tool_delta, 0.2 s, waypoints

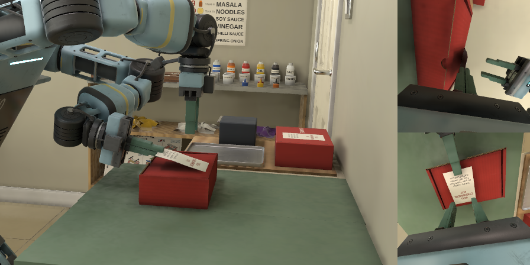R -7 236 1190, -1 100 0, 12 0 99, 36. L -80 296 1198, 97 21 -12, 21 -98 -2, 0. Base. Camera 1192, 1 20 98, 100 -4 0

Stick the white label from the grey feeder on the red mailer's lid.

R496502535500499500500 L500487500500500500499 B500500500
